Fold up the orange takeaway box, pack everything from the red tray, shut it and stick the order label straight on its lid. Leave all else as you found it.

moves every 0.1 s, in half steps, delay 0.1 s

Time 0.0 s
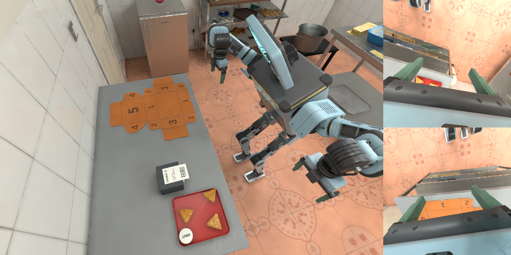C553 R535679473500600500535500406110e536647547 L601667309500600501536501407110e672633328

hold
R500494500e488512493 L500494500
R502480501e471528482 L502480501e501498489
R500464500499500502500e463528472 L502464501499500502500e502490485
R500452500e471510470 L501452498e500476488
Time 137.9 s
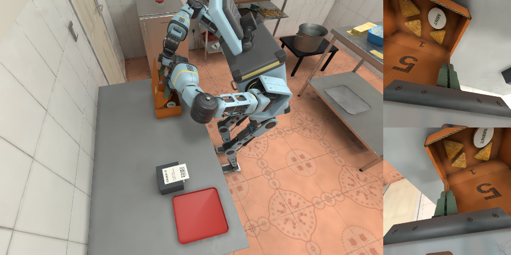C553 R450689491453588492511497401002e501622567 L462689442456589486536503407002e511641377

R525548512494492547500 L530538508485510547500
R521546512498488545500e491522509 L527536506483512543520e487510523
R514534508501492531500e485534503 L519526504488510530500e490506522
R506518501502496513500e488524500 L508510502495506513500
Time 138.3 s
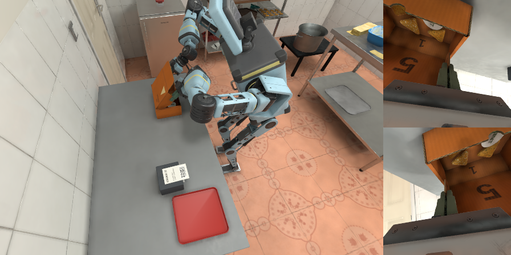C553 R456697494426565483518495402002e501627573 L468697443427566480530504405008e509642380

R500506500502500501500e496510500 L502502501
Re499500497 L500500500500500500538
L518486501499504497500
R497504501 L542466503496510495500
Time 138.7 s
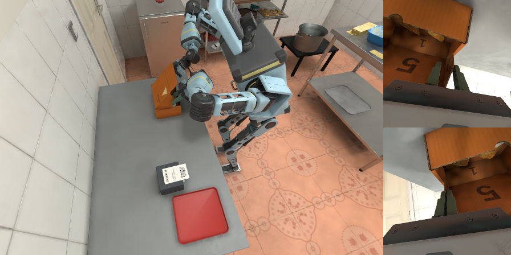C553 R457699494422560482520496402002e500631573 L469699443423560480528504404036e508643381

L541462484489526491500
L523478458485546487536e560474405
L509490448483560486500e583484381
L505494455479564488500
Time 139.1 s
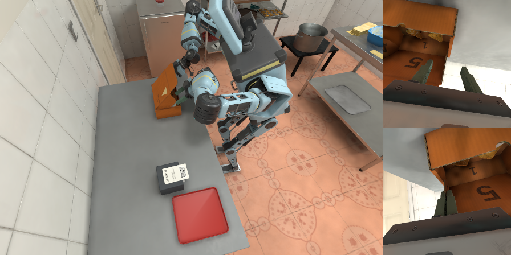C553 R457699494422560482520496402002e500631573 L476692440424564491508496400074e515637370

L498496476475562500500
L489498496474560513500
L484502507473558519500
L484504512474558522500e528508474
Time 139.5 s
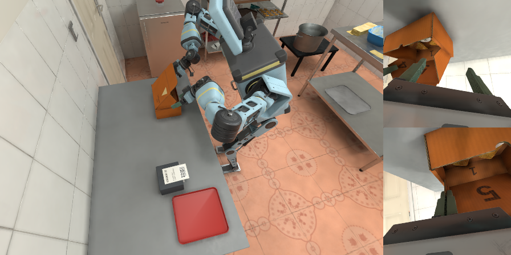C553 R457699494422560482520496402002e500631573 L476691434426566515462479410096e530638352

L486504513474558522500
L488504514474558522500
L488504514473558524500
L488506514476558523492
